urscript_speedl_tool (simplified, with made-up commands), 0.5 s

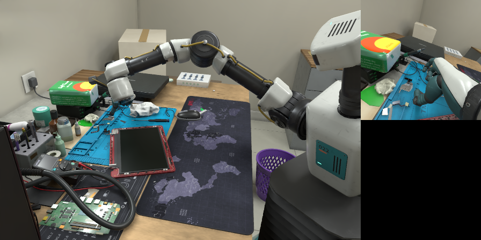R -245 496 1015, -35 88 32, 20 -26 94, 36, tips 15 12 111, 16 81 112, 6 44 74, -10 40 66, -21 39 59. Camera 560, 1 47 88, 100 -3 0

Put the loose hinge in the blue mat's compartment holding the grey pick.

speedl(in_tool([-0.018, 0.002, -0.070, -0.34, 0.43, -0.14]), a=5)
rq_move(159)
set_thumb([0.000, 0.000, 0.000])
set_index([0.000, 0.000, 0.000])
set_middle([0.000, 0.000, 0.000])
set_ring([0.000, 0.000, 0.000])
set_little([0.000, 0.000, 0.000])
